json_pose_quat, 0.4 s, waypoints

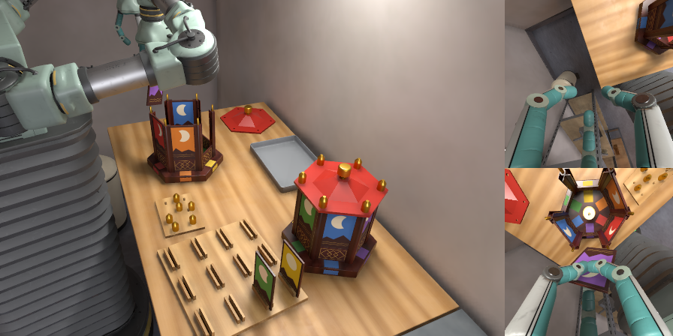R 411 -39 275, -1 3 -100, -100 -3 1, 0, tips 0 -7 145, 6 1 145, -9 4 147. L 451 222 283, 0 0 -100, 0 -100 0, 43, tips 0 30 147, 25 -15 147, -25 -15 147. Base. Camera 60 -1008 713, 46 66 -60, 83 -55 4
{"right": {"position": [0.411, -0.039, 0.275], "rotation": [0.008, -0.716, 0.698, 0.016], "gripper": 0.000, "thumb": [0.000, -0.007, 0.145], "index": [0.006, 0.001, 0.145], "middle": [-0.009, 0.004, 0.147]}, "left": {"position": [0.451, 0.222, 0.283], "rotation": [0.000, 1.000, 0.000, -0.001], "gripper": 0.043, "thumb": [0.000, 0.030, 0.147], "index": [0.025, -0.015, 0.147], "middle": [-0.025, -0.015, 0.147]}, "base": [0.000, 0.000, 0.000]}

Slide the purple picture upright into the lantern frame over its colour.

{"right": {"position": [0.411, -0.038, 0.284], "gripper": 0.020, "thumb": [0.000, 0.012, 0.133], "index": [-0.018, -0.010, 0.126], "middle": [0.019, -0.011, 0.126]}, "left": {"position": [0.451, 0.223, 0.283], "rotation": [0.000, 1.000, 0.000, 0.000], "gripper": 0.044, "index": [0.026, -0.015, 0.147], "middle": [-0.026, -0.015, 0.147]}}
